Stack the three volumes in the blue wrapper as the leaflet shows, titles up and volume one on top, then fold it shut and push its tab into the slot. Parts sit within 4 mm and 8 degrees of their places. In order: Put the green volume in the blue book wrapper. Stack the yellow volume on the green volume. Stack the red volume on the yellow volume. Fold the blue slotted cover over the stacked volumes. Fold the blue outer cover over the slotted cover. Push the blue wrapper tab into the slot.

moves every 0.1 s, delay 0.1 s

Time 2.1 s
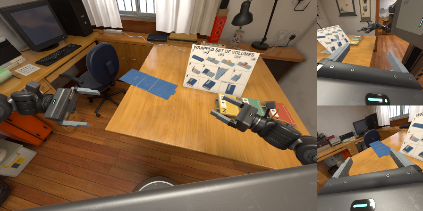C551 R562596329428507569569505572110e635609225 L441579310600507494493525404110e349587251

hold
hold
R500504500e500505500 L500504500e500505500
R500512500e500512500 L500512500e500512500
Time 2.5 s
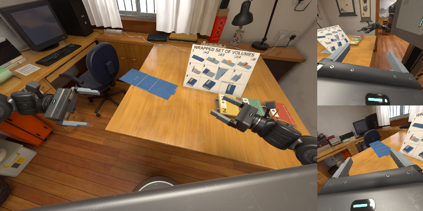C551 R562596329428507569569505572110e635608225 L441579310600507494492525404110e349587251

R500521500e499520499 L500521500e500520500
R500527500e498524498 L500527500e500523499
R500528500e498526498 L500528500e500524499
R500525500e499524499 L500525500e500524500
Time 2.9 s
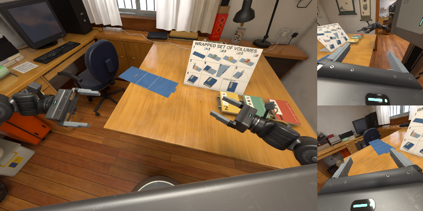C551 R562597329428507569569505572110e634608225 L441581310600507494492525404110e349586251

R500522500e500523500 L500522500e500523500
R500522500e500522500 L500522500e500522500
R500519500e502521501 L500519500e500521500
R500511500e504515502 L500511500e500517501
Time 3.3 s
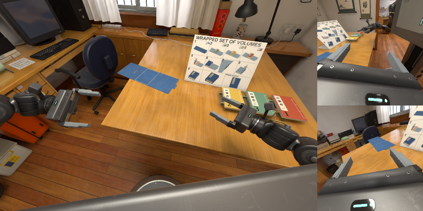C551 R562598329428507569569505572110e634608225 L441581310600507494493525404110e349586251

hold
hold
hold
hold
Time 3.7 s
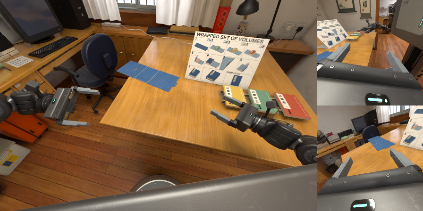C551 R562595329428507569569505572110e635608225 L441579310600507494493525404110e349587251

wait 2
R499500500
R497499502499499502500
R494498504498498504500e503499508
R492497506496497507500e505497512
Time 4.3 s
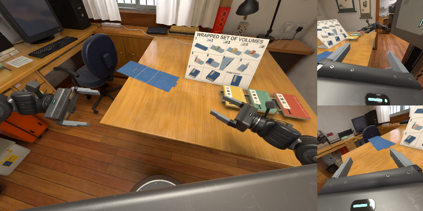C551 R561596329427507569569506572110e635609226 L441579310600507494492525404110e349587251

R489496507495496509500e506496517
R487495509493495510500e506496521
R485495511492494511500e508494525
R484496512490494512500e508492527
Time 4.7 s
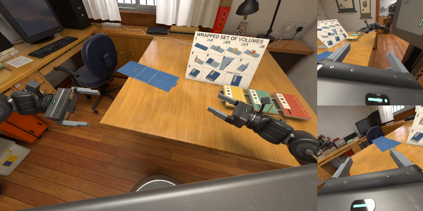C551 R557594332423503564564518575110e637607233 L441579310600507494492525404110e349587251

R484497512489494513500e509490529
R484497513487493513500e511486530
R485499514485493513500e511482532
R488501515483493513500e511479532
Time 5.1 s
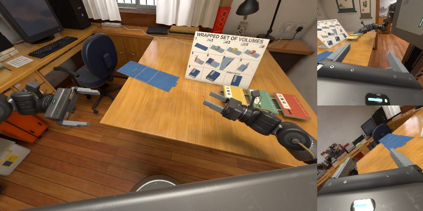C551 R551593336419499558554537576110e641603244 L441579310600507494493525404110e349587251

R492504515482494512500e511476531
R497505516481495511500e512471530
R503507517481497509500e512467527
R510509517480499508500e512465522
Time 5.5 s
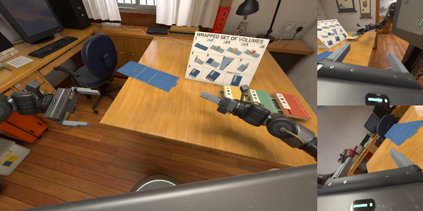C551 R547594343414497550537565567110e645594257 L441579310600507494493525404110e349587251

R517511518480501507500e512462519
R525511518480502506500e511460515
R534510518481504506500e511459509
R543509516481507506500e510457504
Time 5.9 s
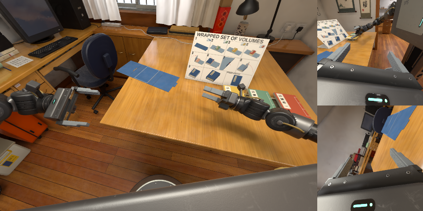C551 R553598350414502550529584546110e650579265 L441579310600507494493525404110e349587251

R551508514482509505500e510458497
R558505512483510505500e509460492
R563502508485511506500e508464488
R567498504486512506500
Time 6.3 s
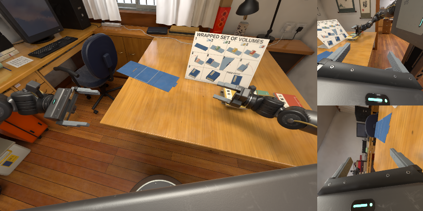C551 R572601356419510558526595520110e653563265 L441579310600507494493525404110e349587251

R569496499488513506500
R570494494489514506500e505469478
R568493489491513507500e504478474
R566491485492513507500e503482471
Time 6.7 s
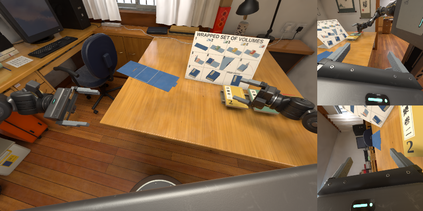C551 R599599356429515569519598499110e655549258 L441579310600507494492525404110e349587251

R562492482493513507500e501482473
R556493479494512507500e500485474
R549493478495511507500e500489476
R543494478496509506500e499492477
